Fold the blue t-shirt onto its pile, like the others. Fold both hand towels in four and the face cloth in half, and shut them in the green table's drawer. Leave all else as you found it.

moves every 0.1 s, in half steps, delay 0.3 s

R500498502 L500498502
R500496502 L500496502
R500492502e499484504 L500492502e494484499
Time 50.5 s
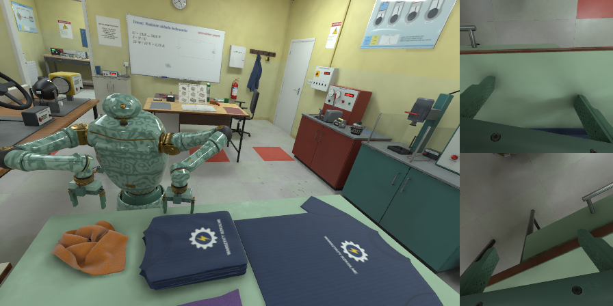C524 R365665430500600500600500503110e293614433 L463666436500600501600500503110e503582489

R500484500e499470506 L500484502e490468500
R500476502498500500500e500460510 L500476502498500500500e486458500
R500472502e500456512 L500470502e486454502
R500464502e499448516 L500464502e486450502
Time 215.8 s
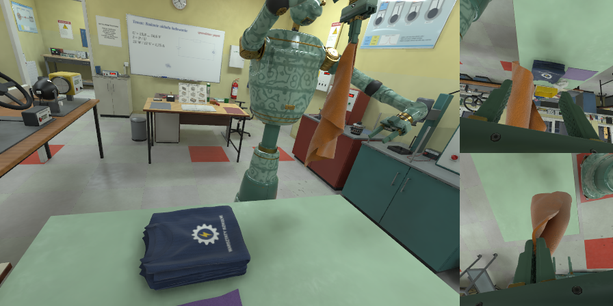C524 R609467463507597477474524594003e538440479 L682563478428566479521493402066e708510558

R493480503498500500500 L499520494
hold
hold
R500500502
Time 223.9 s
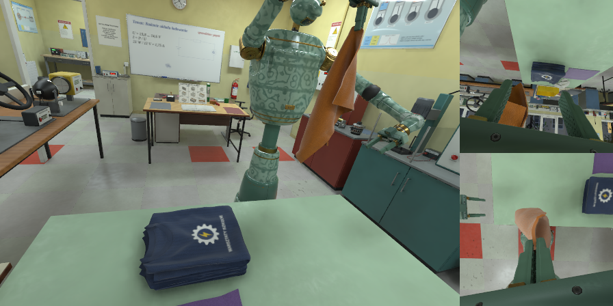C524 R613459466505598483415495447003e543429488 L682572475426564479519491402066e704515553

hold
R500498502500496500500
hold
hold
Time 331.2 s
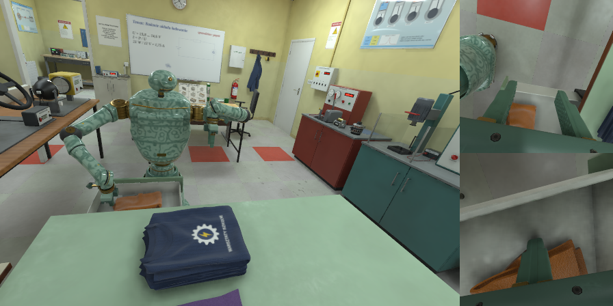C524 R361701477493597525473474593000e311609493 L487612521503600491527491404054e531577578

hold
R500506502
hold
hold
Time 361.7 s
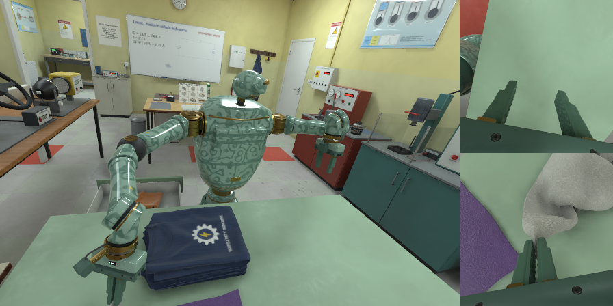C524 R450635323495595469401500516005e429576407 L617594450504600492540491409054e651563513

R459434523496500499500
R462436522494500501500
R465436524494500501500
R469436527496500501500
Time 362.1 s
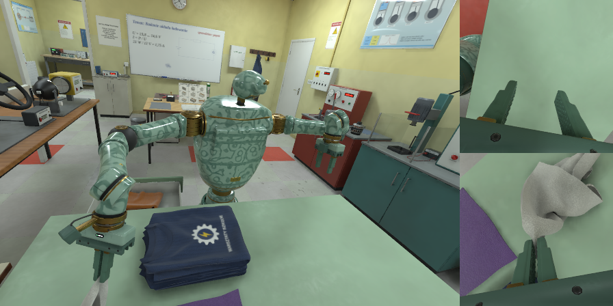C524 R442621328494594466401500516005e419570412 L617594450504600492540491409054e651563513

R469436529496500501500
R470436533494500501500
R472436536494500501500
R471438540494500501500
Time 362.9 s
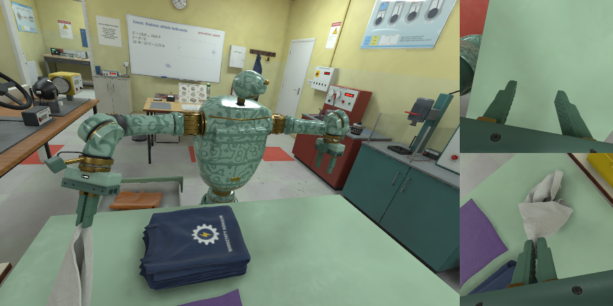C524 R429594341493590457401500516005e404564426 L617594450504600492540491409054e651563513

R487466528498500500500
R493482515
hold
hold
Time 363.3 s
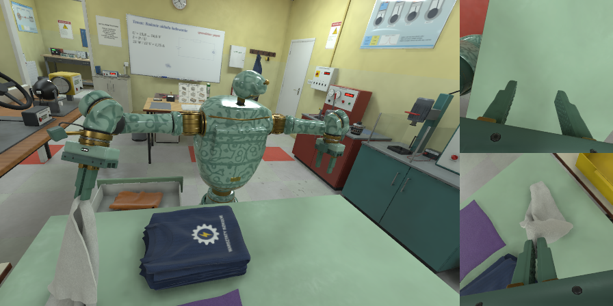C524 R424583349493588454401500516005e399564433 L617594450504600492540491409054e651563513

hold
hold
hold
hold
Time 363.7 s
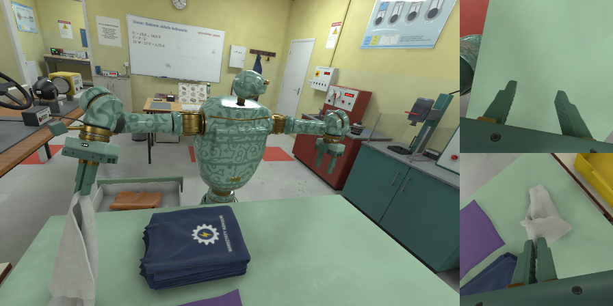C524 R424582350493588454401500516005e398564434 L617594450504600492540491409054e651563513

hold
hold
hold
R500496502 L500496502
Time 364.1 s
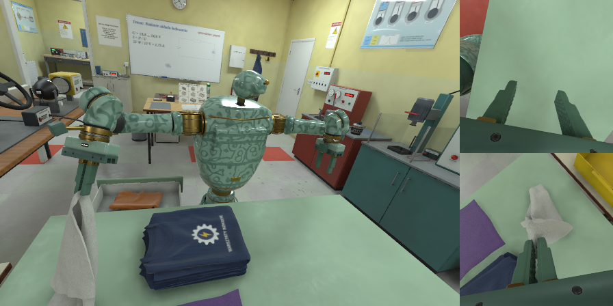C524 R424582350493588454401500516005e398564434 L617594450504600492540491409054e651563513

R500490502e500490502 L500490502e498492502
R500480502498500500500e499482504 L500482502e498484502
R500474502e499476504 L500476502e495476503
R500468502e500472502 L500470502e495470503
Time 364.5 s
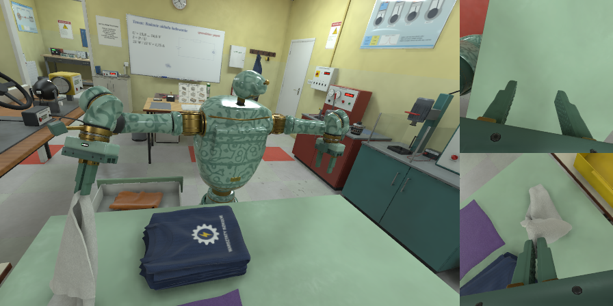C524 R424582350493589454401500516005e398564434 L617594450504600492540491409054e651563513

R500462502e502464502 L500462502e495462505
R500456502e502462500 L500456502e493460505
R500448502e504460499 L500450502e493456503
R500452502e504460499 L498452502e493456503
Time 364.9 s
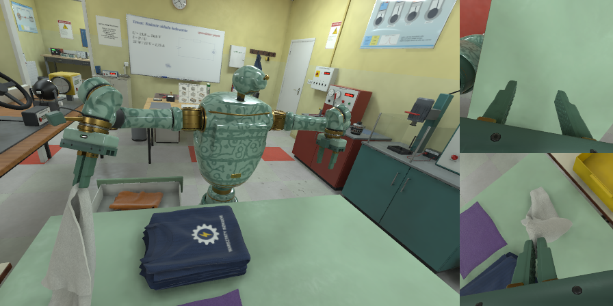C524 R424576350493588453401500516005e398559434 L617588450504600492540491409054e650558513

R500458502e502462500 L498458500e493460503
R500460502e502460502 L500458500e495458505
R500458500e502458502 L500458502498500500500e495458507
R500456500e502458500 L500458502e495458505
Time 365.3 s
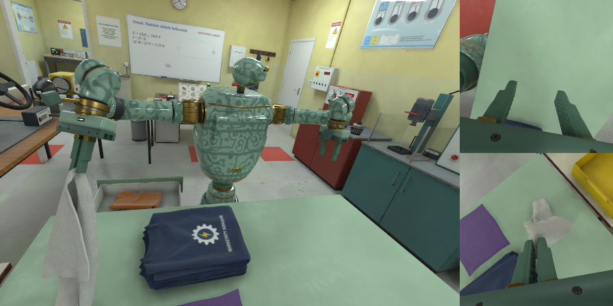C524 R423566351493588453401500516005e399550434 L617578450504600492540491409054e649549514

R500458502e502460502 L500460500e495460503
R500464502e500464502 L500466500e495464503
R500466500e502466502 L500466502e495464503
R500468500e502466502 L500466502e495466503
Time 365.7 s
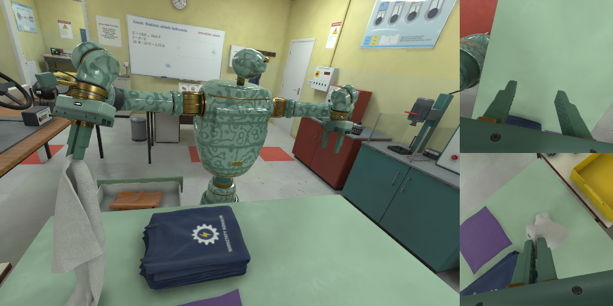C524 R423557350493588453401500516005e400542434 L617569450504600491540491409054e647540515

R502464502e502466500 L500464500e496464501
R502468502e500468500 L500470500e496468501
R500466500e502466500 L500468502e496466501
R500462500e502464500 L500462502e496462501
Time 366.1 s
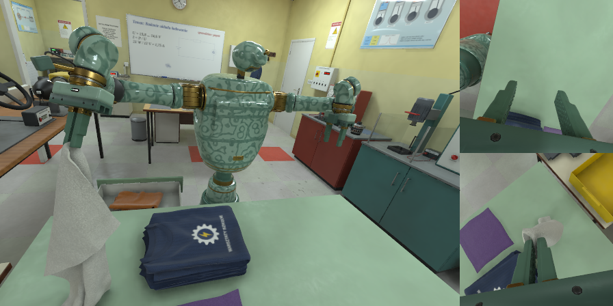C524 R423550350493588453401500516005e400534434 L617562450504600491540491409054e647532516

R500462502e502464500 L502462502e496462501
R500466502e500466500 L502466500e498464502
R500464500e502464502 L500466500e496462501
R500464500e502464500 L500464500e498462500
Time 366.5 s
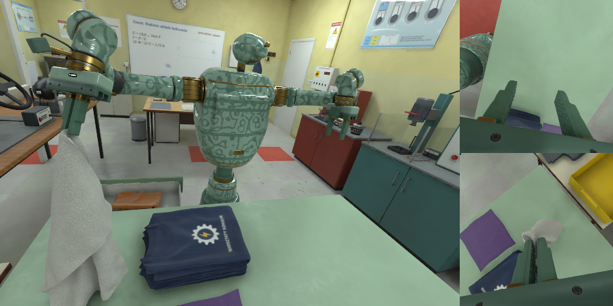C524 R424542350493588453401500516005e400527434 L617555450504600491540491409054e646525516

R500462502e502464500 L500462502e496464499
R500464502e502466500 L500464502e498464500
R500464500e502466500 L500466500e498464500
R500464500e502464500 L500466500e498462500
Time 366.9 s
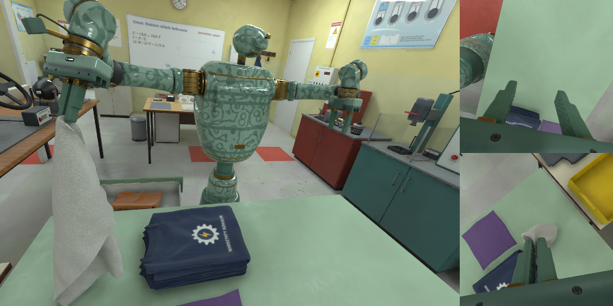C524 R423535350493588453401500516005e401519435 L617548450504600491540491409054e645517517

R500458500e502458500 L500460500e496458499
R500456502e502458500 L500458502e496458499
R500462502e502464500 L500462502e498462500
R502464502e502466500 L500464502e498464500
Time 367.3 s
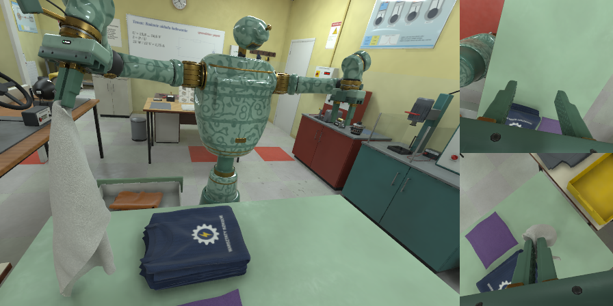C524 R423528350493588453401500516005e401512435 L617540450504600491540491409054e644510517

R502464500e502464500 L500464500e498462500
R500462500e502462500 L500464500502500500500e498462500
R500466500e502466500 L500466500e498464498
R500466502e500468500 L500466502500500500500e500466502
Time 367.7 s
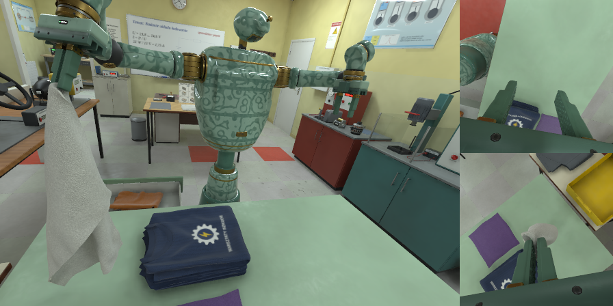C524 R424520350493588453401500516005e401504435 L617532450504600491540491409054e644501517

R500460502e500462500 L502460502e500462502
R500452502e502454500 L502452502e500456502
R500452500e502454498 L500454500e498454500
R500456500e502456498 L500456500e498454500
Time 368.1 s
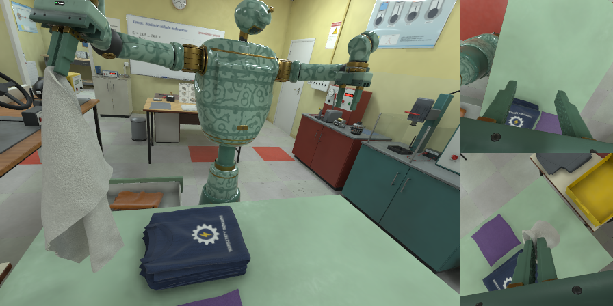C524 R424512350493588453401500516005e402497435 L617525450504600492540491409054e644494517

R500460500e502460500 L500460500e500458502
R500462502e500464500 L500464502e500464500
R500462502e500462500 L500462502e500462500
R500462502e500458500 L500462502e500458500
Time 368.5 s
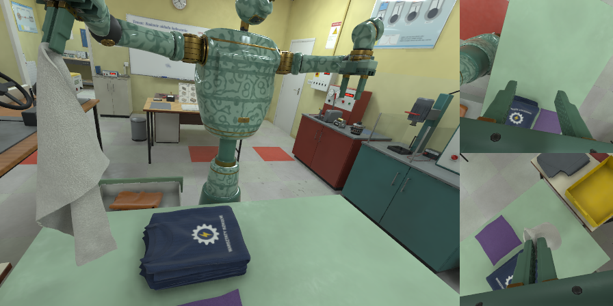C524 R424503350493588453401500516005e402487435 L617515450504600492540491409054e643484517

R500466502e500460502 L500468500e500460500
R500474502e500470500 L500474500e500472500
R500480500e502482498 L500480500e500482500
R500488500e502490498 L500488502e500488500
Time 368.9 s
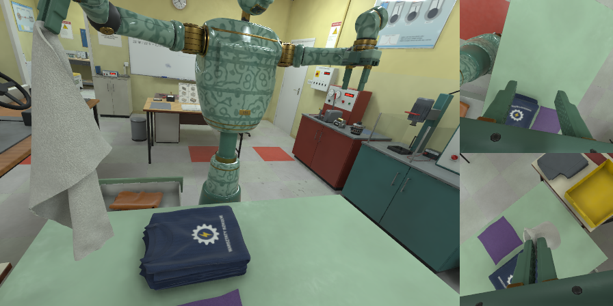C524 R424495350492588453401500516005e402479435 L617507450504600492540491409054e643476518

hold
hold
hold
hold
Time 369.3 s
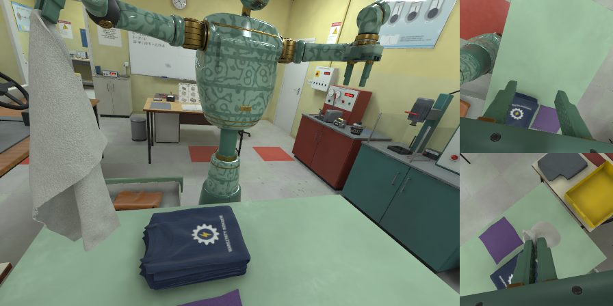C524 R424492350492588453401500516005e402475435 L617504450504600492540491409054e643471518

hold
hold
hold
hold
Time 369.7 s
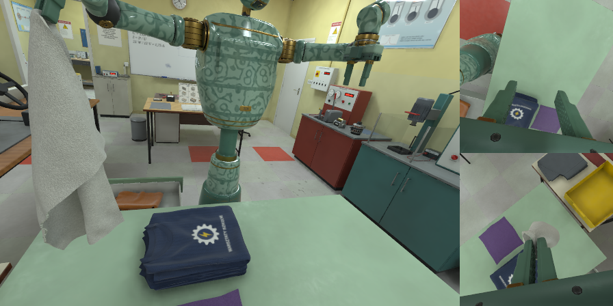C524 R424492350492588453401500516005e402475435 L617504450504600492540491409054e643471518

hold
hold
hold
B499503499
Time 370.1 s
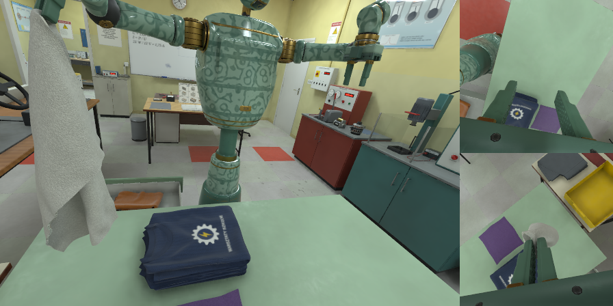C524 R424492350492588453401500516005e402475435 L617504450504600492540491409054e643471518

B498509498
R501496504500500500500 B496516496
B494521495
B493527493
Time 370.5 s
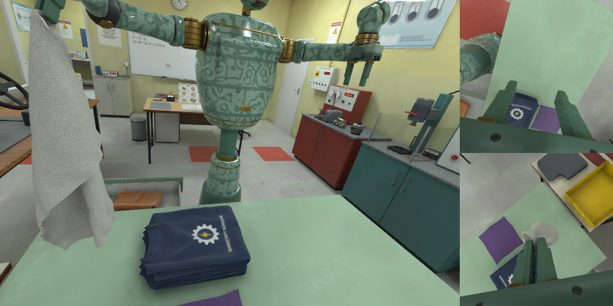C524 R423492350492588453401500516005e402475435 L617504450504600492540491409054e643471518

R503496505 B492532492
B491537491
L502500500 B490540490
B489544489
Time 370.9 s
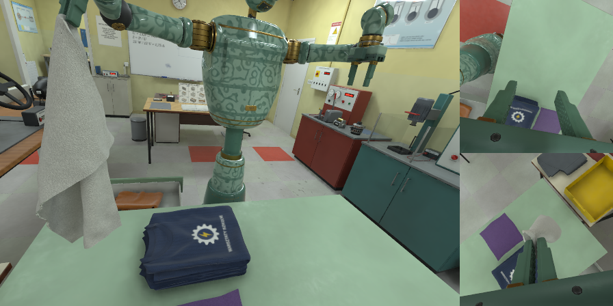C524 R429492359492588454402500518005e408475443 L624504455504600492538491408054e650471522

B488547488
B488548487
B488549487
B488549488
